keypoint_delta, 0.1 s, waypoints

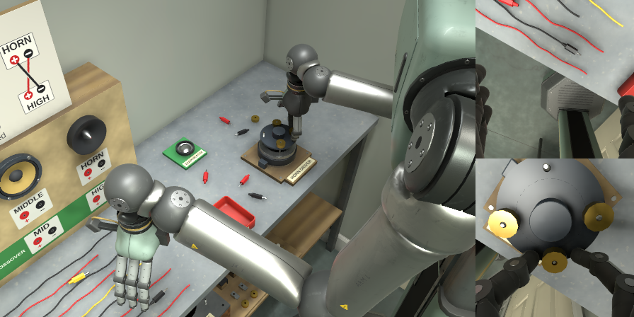R 166 892 971, 0 100 1, -8 -1 100, 31, tips 0 -25 145, 23 101 131, 0 24 146, -23 102 130. L -162 801 479, 0 100 0, 25 0 97, 126, tips 0 76 145, 23 -74 147, 0 -74 147, -23 -74 147. Base. Camera 1001, 1 72 69, 100 -1 0

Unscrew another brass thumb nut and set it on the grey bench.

R501499500501500505502501491t500505500i500502497m500495500r500502499 L502499499500500500500500500 B501501501
